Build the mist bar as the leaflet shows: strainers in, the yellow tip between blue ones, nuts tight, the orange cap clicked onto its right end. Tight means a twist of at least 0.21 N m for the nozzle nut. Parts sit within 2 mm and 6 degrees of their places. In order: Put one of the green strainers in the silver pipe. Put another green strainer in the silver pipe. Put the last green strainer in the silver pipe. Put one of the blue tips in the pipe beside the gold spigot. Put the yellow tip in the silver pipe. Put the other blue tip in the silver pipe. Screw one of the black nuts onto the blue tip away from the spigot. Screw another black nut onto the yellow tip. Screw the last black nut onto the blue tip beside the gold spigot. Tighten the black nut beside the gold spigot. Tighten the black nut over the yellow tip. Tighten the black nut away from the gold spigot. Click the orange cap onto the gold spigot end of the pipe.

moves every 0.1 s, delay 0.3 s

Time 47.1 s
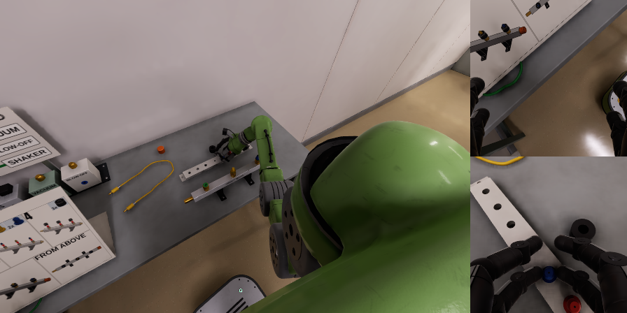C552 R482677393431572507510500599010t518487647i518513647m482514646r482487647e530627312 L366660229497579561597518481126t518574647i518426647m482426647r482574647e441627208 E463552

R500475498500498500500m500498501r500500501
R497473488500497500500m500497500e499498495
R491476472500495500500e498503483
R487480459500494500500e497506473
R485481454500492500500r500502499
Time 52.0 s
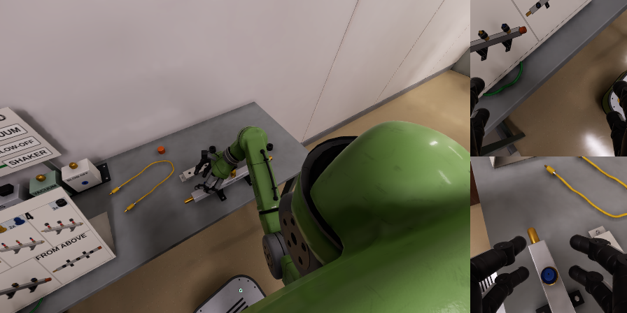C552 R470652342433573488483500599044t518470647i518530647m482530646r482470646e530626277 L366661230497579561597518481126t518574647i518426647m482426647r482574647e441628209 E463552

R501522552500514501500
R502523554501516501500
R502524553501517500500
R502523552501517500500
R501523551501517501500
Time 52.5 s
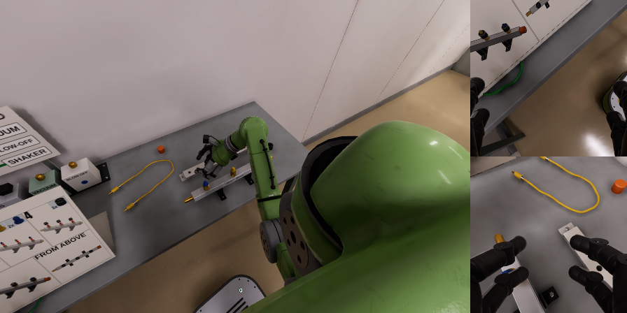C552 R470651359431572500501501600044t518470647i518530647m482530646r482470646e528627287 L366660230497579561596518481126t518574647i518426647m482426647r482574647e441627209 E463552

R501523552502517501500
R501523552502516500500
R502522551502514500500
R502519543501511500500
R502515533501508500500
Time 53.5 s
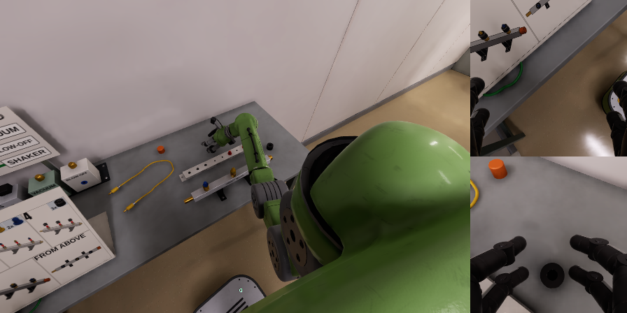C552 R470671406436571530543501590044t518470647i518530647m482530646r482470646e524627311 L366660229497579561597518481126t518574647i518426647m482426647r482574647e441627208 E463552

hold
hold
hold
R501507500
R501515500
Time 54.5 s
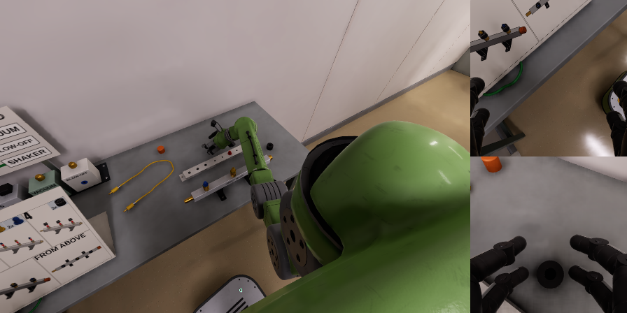C552 R470677407436571531544500590044t518470647i518530647m482530646r482470646e524628311 L366660229497579561597518481126t518574647i518426647m482426647r482574647e441627208 E463552

hold
Rt500503500i500497500m500498500r500502500
Rt500506500i500495500m500496500r500504500
hold
Rt500505500i500495500m500496500r500504500
Rt500503500i500496500m500496500r500504500
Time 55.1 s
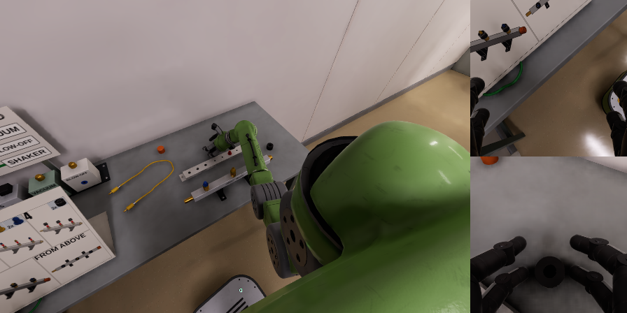C552 R470680406436570531544500590043t518470647i518530647m482529646r482470646e524629311 L366660229497579561597518481126t518574647i518426647m482426647r482574647e441627208 E463552

Rm500496500r500504500
Rt500503499i500497499m500498500r500502500
Rt500506498i500492498m500493498r500507498
Rt500500499i500499500m500499500r500501500
Rt500498501i500501501r500501501
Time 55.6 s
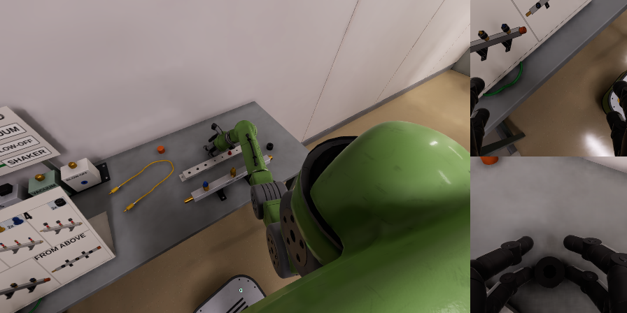C552 R470680406436571531544500590029t518478647i518523646m482524646r482476646e524629311 L366660229497579561597518481126t518574647i518426647m482426647r482574647e441627208 E463552

Rm500500501
hold
R501498500
R501493500r500502500
R500486499
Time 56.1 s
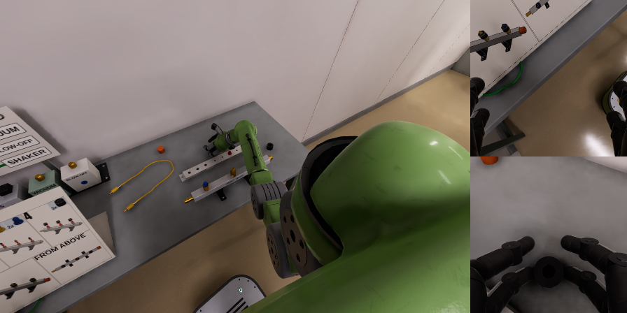C552 R470680406436571531544500590027t518478647i518521647m482523647r482477647e524629311 L366660229497579561597518481126t518574647i518426647m482426647r482574647e441627208 E463552

R500477497500498500500
R500471494500495500500m500498500r500502499
R499472479500492500500
R497477463500489500500
R495479453500487500500
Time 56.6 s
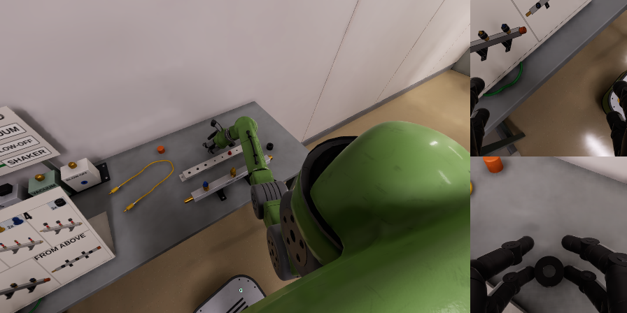C552 R470673406436571530542500591028t518478647i518521647m482523647r482478647e524628311 L366660229497579561597518481126t518574647i518426647m482426647r482574647e441627208 E463552

R494480450500486500500
R494482450499485500500
R494483451499485500500m500497499
R494482451499485500500
R494482450499484500500
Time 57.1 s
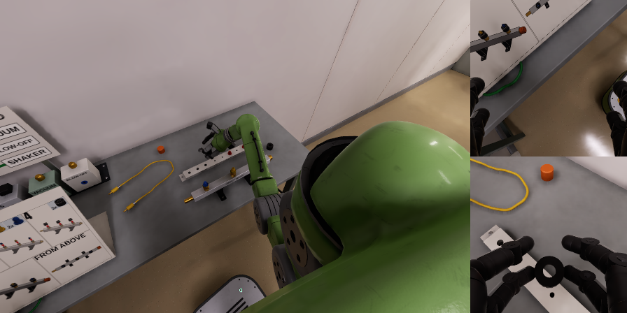C552 R468662386432571518524499597028t518478647i518522647m482523647r482478647e526628301 L366660229497579561597518481126t518574647i518426647m482426647r482574647e441627208 E463552

R495482450499484501500
R495482451499485501500
R494482451499487500500
R495483453499488500500
R496486460498490500500m500498499
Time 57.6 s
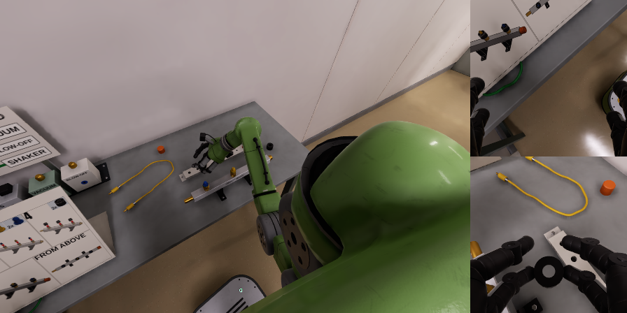C552 R465653361429571500499499600028t518478647i518522647m482522647r482478647e527627289 L366660230497579561597518481126t518574647i518426647m482426647r482574647e441627208 E463552

R497490470498493500500
R498494483
Rr500503499
hold
hold
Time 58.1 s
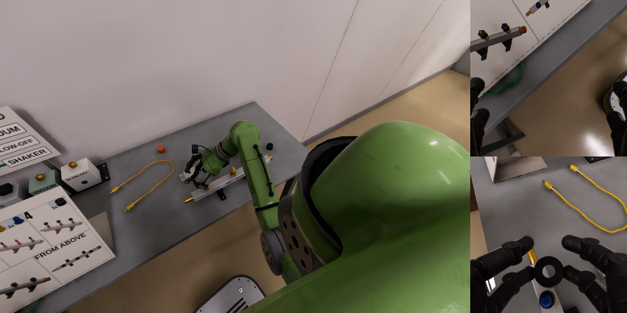C552 R463646342431571489484500599028t518478647i518522647m482522647r482478647e529624279 L366660230497579561597518481126t518574647i518426647m482426647r482574647e441627209 E463552

Rm500497499
hold
R502500499
R511501501
R519502503
R521504503
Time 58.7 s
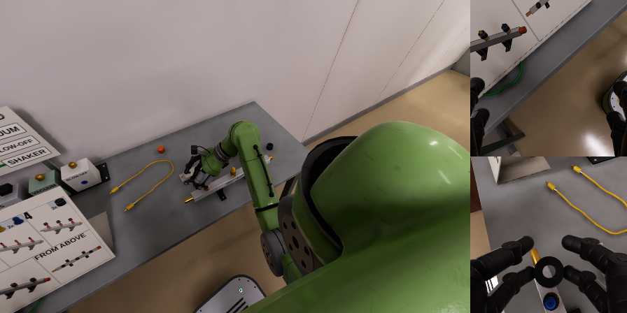C552 R462646341431571488483500598028t518478647i518522647m482522646r482478646e529624279 L366660230497579561597518481126t518574647i518426647m482426647r482574647e441627209 E463552

R516505502
R509507501
R503508500
R501511500
R500514500m500497500
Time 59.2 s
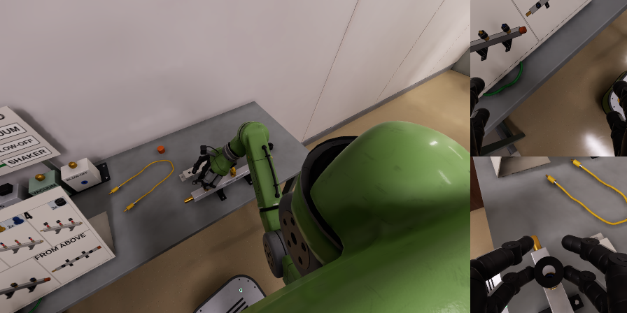C552 R469647342431571488483500599028t518478647i518522647m482522646r482478646e530624277 L366660230497579561597518481126t518574647i518426647m482426647r482574647e440627209 E463552

R501516500
R501515500
R501510499r500503500
hold
hold
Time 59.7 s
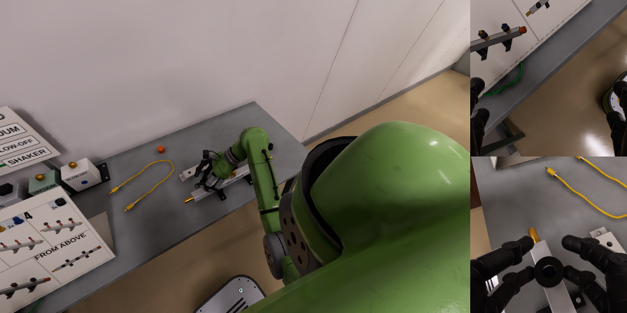C552 R470654342431571487483501598028t518478647i518522647m482522647r482478646e530626277 L366660230497579561597518481126t518574647i518426647m482426647r482574647e441627209 E463552

R501500499
Rt500498500i500503500m500498499r500499500
Rt500492500i500508500m500505499r500493500
Ri500508500m500506499r500491500
Rm500507499
hold
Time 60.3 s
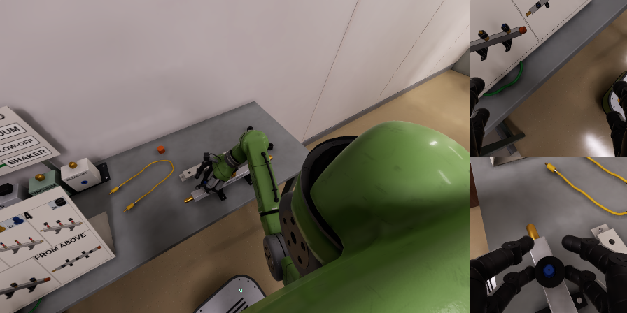C552 R470656342431571488483500598028t518478647i518522647m482523647r482479647e530627276 L366660230497579561597518481126t518574647i518426647m482426647r482574647e441627209 E463552

Rm500502501
R501498499
R501493500
R501486500
R503478503501503501500
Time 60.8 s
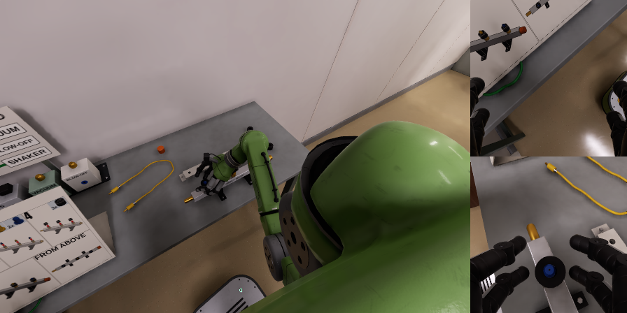C552 R470656342431571487483500598044t518470647i518530647m482530646r482470647e530627276 L366660230497579561597518481126t518574647i518426647m482426647r482574647e440627209 E463552

R506475509501506501500
R513486524500510501500
R520502539500512500500
R525511548500513500500
R526513550500514500500
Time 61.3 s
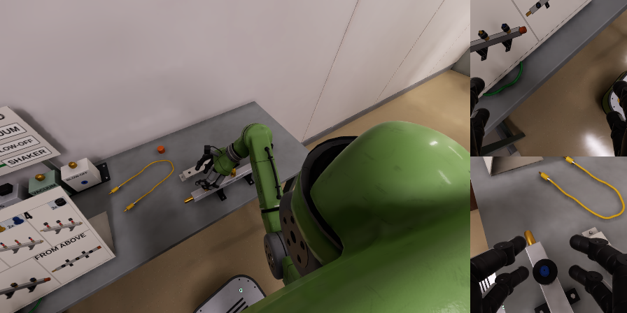C552 R471647345430571492488499599044t518470647i518530647m482530647r482470647e530624277 L366660230497579561597518481126t518574647i518426647m482426647r482574647e441627209 E463552

R526513549501516501500
R525513548501517500500
R525512547501518500500
R525512547501518500500
R525513548501518500500
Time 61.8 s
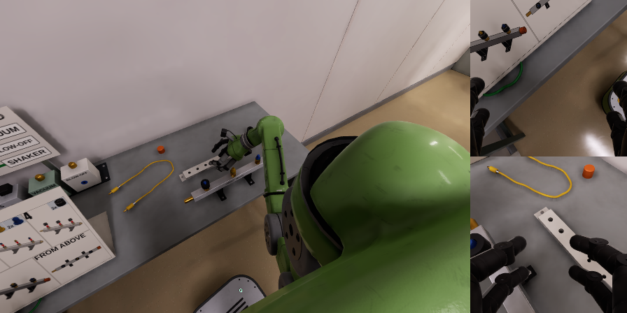C552 R483653369429570509513500599044t518470647i518530647m482530647r482470647e531625287 L366660229497579561597518481126t518574647i518426647m482426647r482574647e440627208 E463552

R525513548501519500500
R525513548502519500500
R525513548502518500500
R525512548501518500500
R525512548501518500500
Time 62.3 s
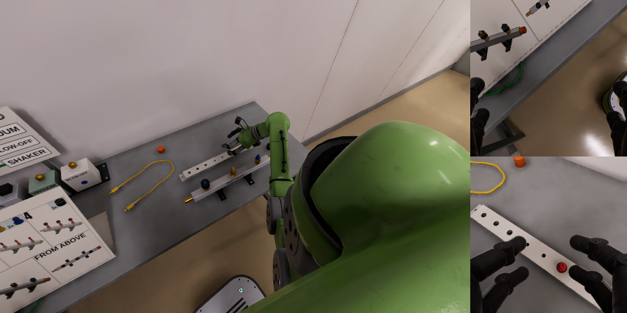C552 R496660394434569529542501591044t518470647i518530647m482530647r482470647e533626299 L366660230497579561597518481126t518574647i518426647m482426647r482574647e440627208 E463552

R524512547501517500500
R524512548501515500500
R524512548502514499500
R524512546502513499500
R520510538501511499500
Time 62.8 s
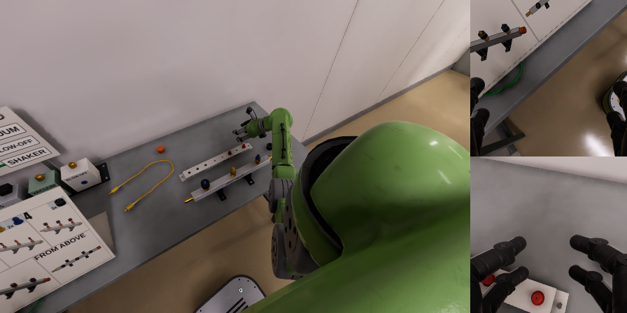C552 R507665417444569546564501577044t518470647i518530647m482530647r482470647e535624312 L366660229497579561597518481126t518574647i518426647m482426647r482574647e440627208 E463552

R515506529501508500500
R508503515
hold
R500499499
hold
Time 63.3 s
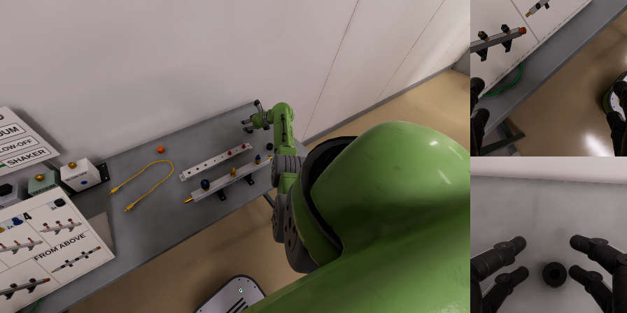C552 R518671439453568557578501563044t518470647i518530647m482530647r482470647e538617327 L366660229497579561596518481126t518574647i518426647m482426647r482574647e440627208 E463552

R500501499
R500508499500500499500
R500516499
R500519499
R500517499
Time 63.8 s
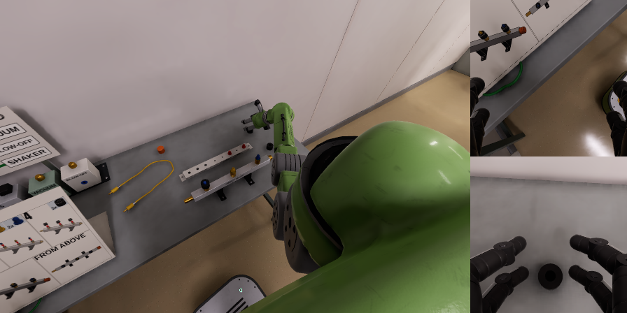C552 R518672440454568557578500562044t518470647i518530647m482530647r482470647e538617329 L366660229497579561597518481126t518574647i518426647m482426647r482574647e441627208 E463552

R501510499
hold
hold
hold
hold
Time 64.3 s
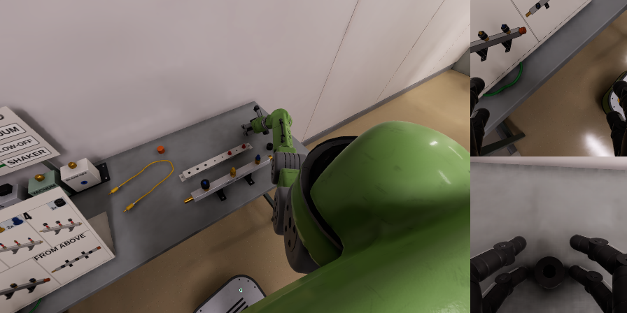C552 R518680440454568557578500562044t518470647i518530647m482530647r482470647e538618330 L366660229497579561596518481126t518574647i518426647m482426647r482574647e440627208 E463552

R499499499
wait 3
Rt500506500i500495500m500494500r500505500
hold
Rt500506500i500495500m500494500r500505500
Rt500504500i500495500m500496500r500505500
Rt500505499i500494499m500494499r500506499
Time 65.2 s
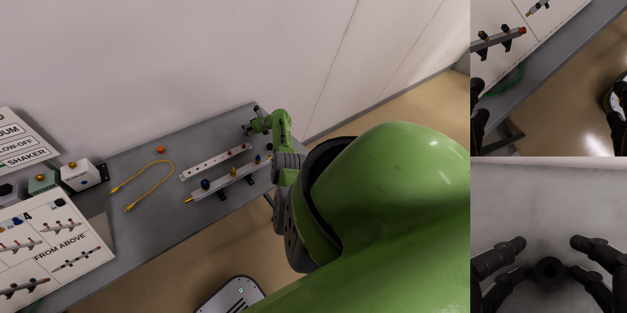C552 R518680440455568557578500562042t518471647i518529647m482529647r482470647e538618330 L366660229497579561596518481126t518574647i518426647m482426647r482574647e440627208 E463552

R500497499t500501500i500498500m500498500r500502500
R500492499i500499500r500502500
R500484498t500499500
R499475494500497500500m500499499
R496468488500492500500r500502499
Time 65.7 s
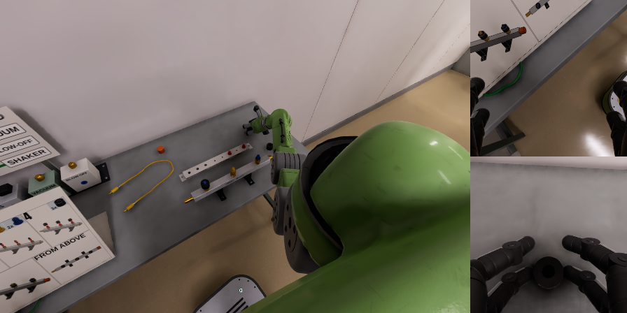C552 R518680440455568557578500562026t518479646i518521646m482522647r482477647e538618330 L366660229497579561596518481126t518574647i518426647m482426647r482574647e440627208 E463552

R491471472500488500500r500503499
R485479457500486500500
R482484447499484500500
R481484446499482501500m500498500
R481484447500480501500m500497500
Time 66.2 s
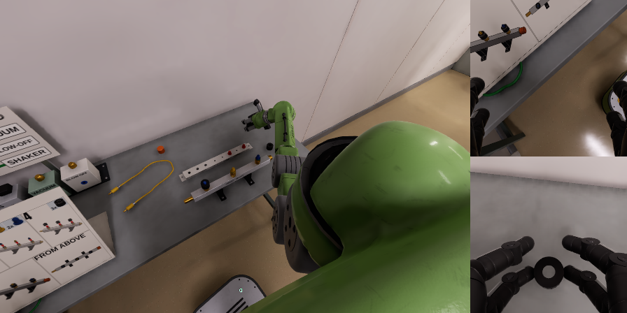C552 R516668435450568553572499569028t518478647i518522647m482523647r482477647e538618325 L366660229497579561596518481126t518574647i518426647m482426647r482574647e440627208 E463552

R481485448500480501500
R482485449499480500500
R482486449499479501500m500497499r500503500
R482485448499479501500
R481485448499479501500
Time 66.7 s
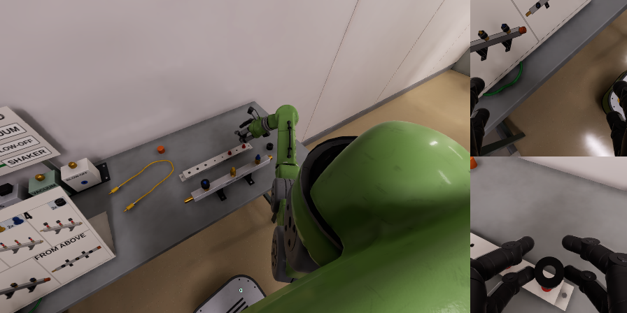C552 R507660409437568537549499587028t518478646i518522647m482523647r482477647e536623309 L366660229497579561597518481126t518574647i518426647m482426647r482574647e440627208 E463552

R481484447499480500500m500497499
R480485447499481501500
R481485447498483501500
R481485449499484501500r500504498
R484487456499487500500m500497499
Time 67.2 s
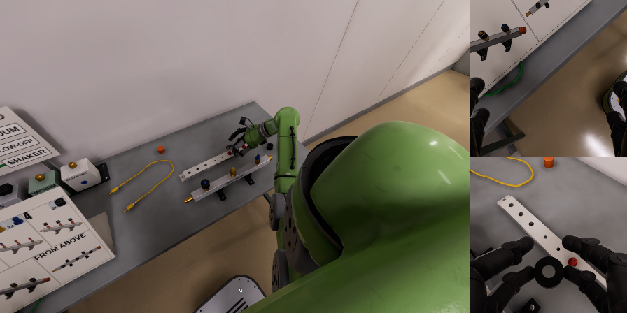C552 R497653382429569513517499598028t518478646i518522647m482523647r482477647e534622298 L366660229497579561597518481126t518574647i518426647m482426647r482574647e440627208 E463552

R488491466499491501500
R494495481499495501500m500496499
R498498493
hold
hold
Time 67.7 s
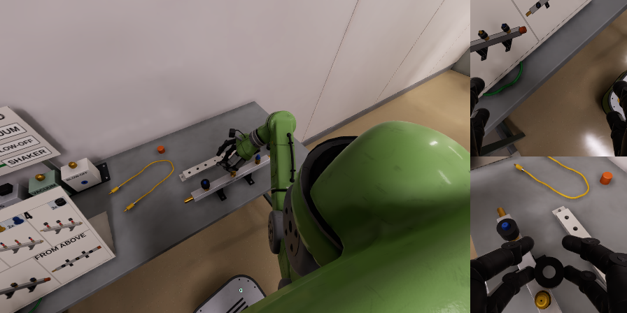C552 R488646359428569497495499600028t518478646i518522647m482523647r482478646e532619286 L366660230497579561597518481126t518574647i518426647m482426647r482574647e441627209 E463552

hold
hold
Rm500495499
R501500499
hold
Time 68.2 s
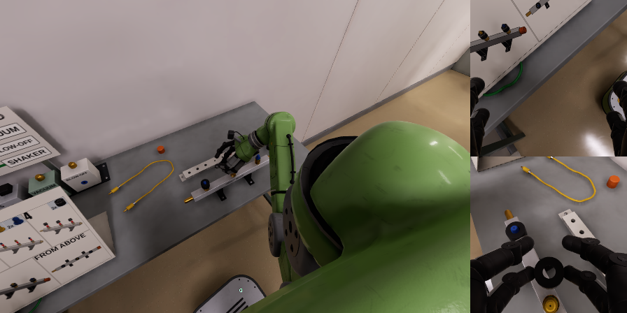C552 R487646357427568495493500600028t518478646i518522647m482523646r482478646e532619285 L366660230497579561597518481126t518574647i518426647m482426647r482574647e440627208 E463552

Rr500504500
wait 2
Rr500505499
hold
R507500500m500496500
R516501501
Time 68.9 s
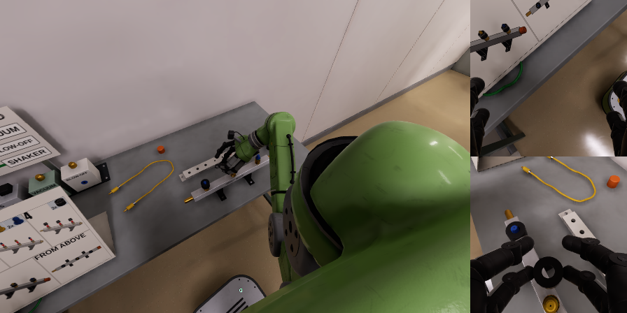C552 R487646357427568495493500600028t518478646i518522647m482522646r482477647e532619285 L366660230497579561597518481126t518574647i518426647m482426647r482574647e440627209 E463552

R522502502
R520504502r500505498
R514506501m500496499
R506507500r500505498
R502510499m500496498
R500512499
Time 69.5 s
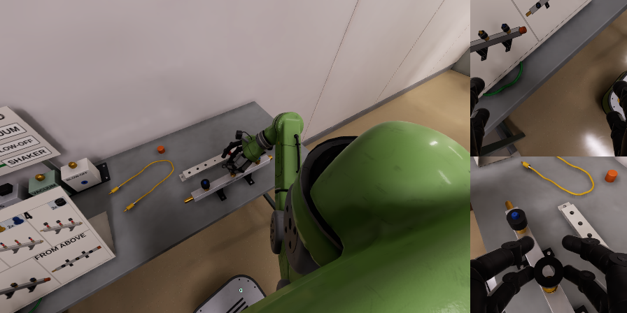C552 R494647358427568495493500600028t518478646i518522647m482522647r482478647e533618286 L366660230497579561597518481126t518574647i518426647m482426647r482574647e440627209 E463552

R500514499m500495498
R501516499r500505499
R501513499
hold
hold
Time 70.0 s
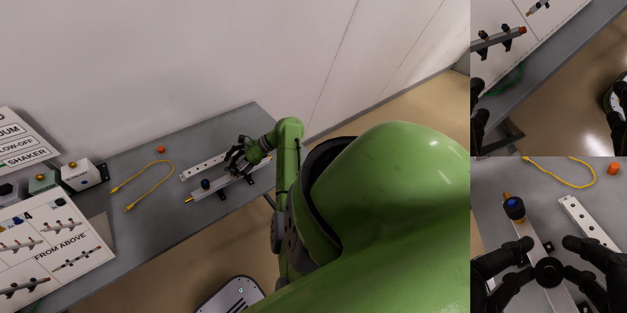C552 R496652358427568495493500600028t518478646i518522647m482522647r482478646e533620285 L366660230497579561597518481126t518574647i518426647m482426647r482574647e441627209 E463552

R501500499
hold
Rt500494500i500506500m500501499r500498499
Rt500492500i500508500m500505499r500494499
Rm500506499r500493499
Rm500506500r500493500
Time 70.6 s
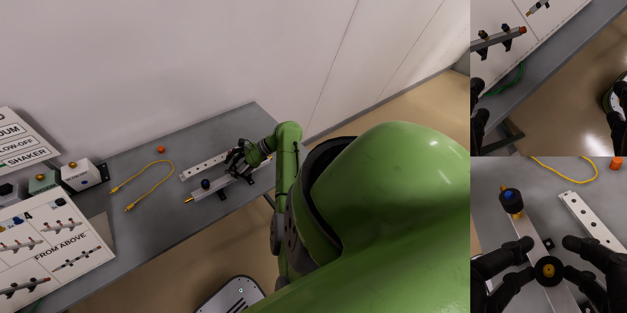C552 R496656358427568495493500600028t518478646i518522647m482522647r482478647e533621285 L366660230497579561597518481126t518574647i518426647m482426647r482574647e441627209 E463552

Rr500496501
hold
R500496500m500501501
R500490500
R502481501500502500500
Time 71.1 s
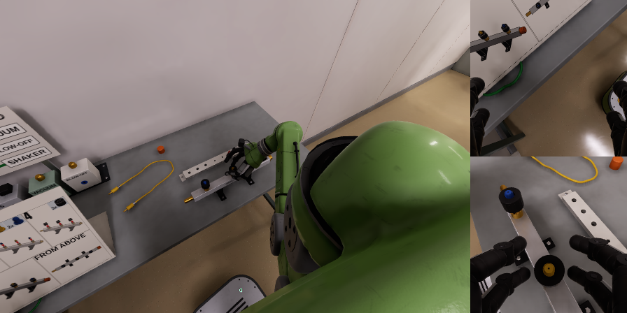C552 R496656358427568495493500600043t518470647i518529647m482528646r482471646e533621285 L366660230497579561597518481126t518574647i518426647m482426647r482574647e440627209 E463552

R506474503500505500500
R514477513500510499500
R525490527499514499500
R534501538499516500500
R537506542500517500500
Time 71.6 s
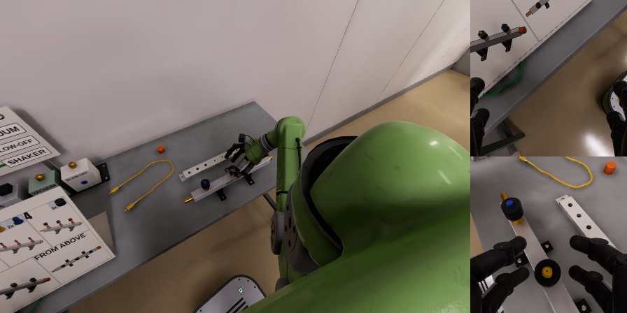C552 R497649359427569497496500600044t518470647i518530647m482530647r482470647e533619285 L366660230497579561597518481126t518574647i518426647m482426647r482574647e440627208 E463552

R537506541500519499500e510507518 Le500499500
R535506539500519499500
R534505537500519498500
R534504536501520498500
R533505536501520498500
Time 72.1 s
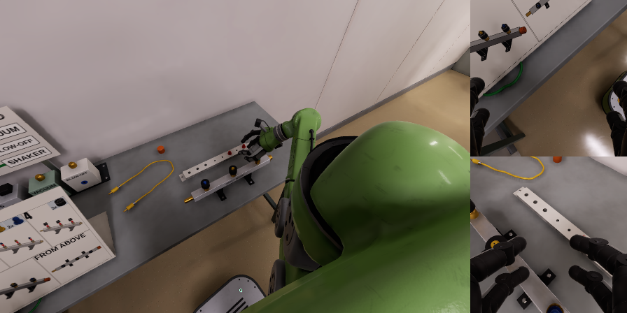C552 R512648377430569516523501597044t518470647i518530647m482530647r482470647e537618293 L366659229497579561596518481126t518574647i518426647m482426647r482574647e440627208 E463552

R533506536501520499500
R531509535500520499500
R529514532500520498500
R525523527501519498500
R520533521501519498500
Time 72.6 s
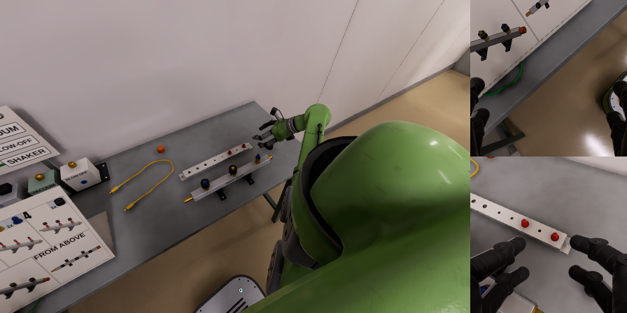C552 R529651397440570537554501584044t518470647i518530647m482530647r482470647e542619302 L366659230497579561597518481126t518574647i518426647m482426647r482574647e440626209 E463552

R513538514501517499500
R507536506501512499500
R503526501501507499500
R501513499
R500503499500502499500
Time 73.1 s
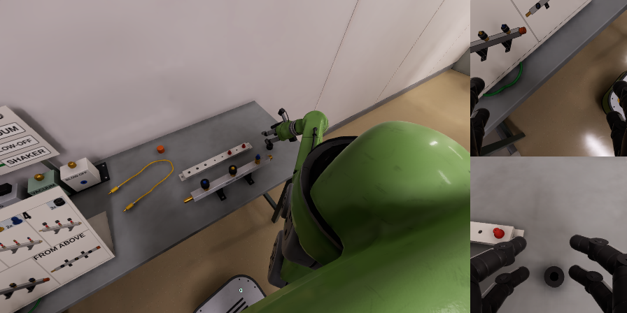C552 R541664411455572554577501563044t518470647i518530647m482530647r482470647e543623304 L366659229497579561597518481126t518574647i518426647m482426647r482574647e440626208 E463552

hold
hold
hold
R500508499
R499517499
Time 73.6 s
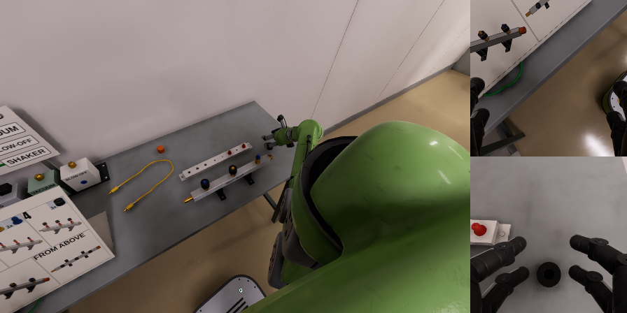C552 R542671411460572557582500558044t518470647i518530647m482530647r482470647e542625303 L366659230497579561597518481126t518574647i518426647m482426647r482574647e440626208 E463552

R499521498501499500500
R500518499
R501511499
hold
hold
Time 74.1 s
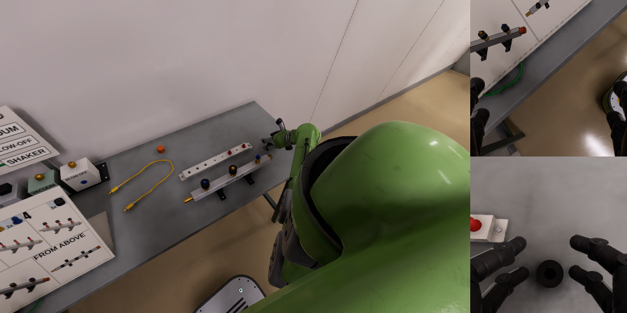C552 R541676411459572557581500558044t518470647i518530647m482530647r482470647e542627303 L366659230497579561597518481126t518574647i518426647m482426647r482574647e440626208 E463552

hold
Rt500503500i500497500m500497500r500503500
Rt500505500i500495500m500495500r500505500
Rm500495500
Rt500505500i500495500m500495500r500505500
Rt500502499i500497499m500497499r500503499
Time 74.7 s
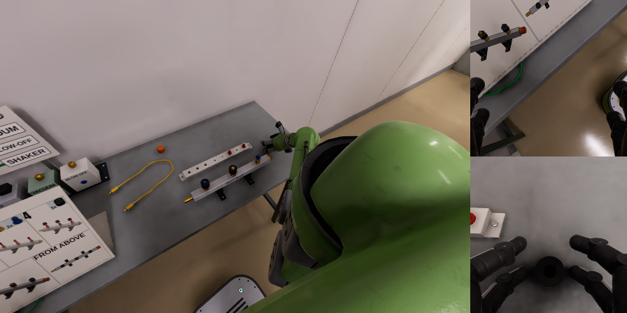C552 R541679411459571557581500558041t518472647i518529647m482529647r482471647e542628303 L366659230497579561597518481126t518574647i518426647m482426647r482574647e440626208 E463552

Rt500506499i500492498m500492498r500508498
Rt500501500i500498500m500498500r500501500
Rt500504499i500494498m500493498r500507498
Rt500507498i500490497m500487496r500512496
Rt500499501i500502501m500500501r500501501
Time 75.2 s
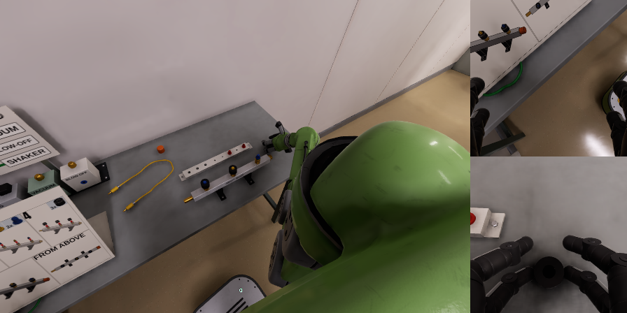C552 R541679411459572557581500558026t518479646i518521645m482522646r482478646e542628303 L366659230497579561597518481126t518574647i518426647m482426647r482574647e440626208 E463552

Rm500501501
hold
R501498499
R501493499m500499500
R501486500
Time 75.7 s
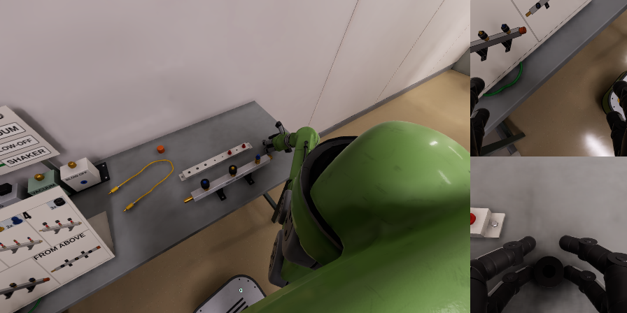C552 R541679411459571557581500558025t518479647i518520646m482523647r482477647e542628303 L366659230497579561597518481126t518574647i518426647m482426647r482574647e440626208 E463552

R500477500500497500500
R500469499500493500500
R497462495500489500500m500498499r500501499
R493459489500485500500
R486465480500482501500
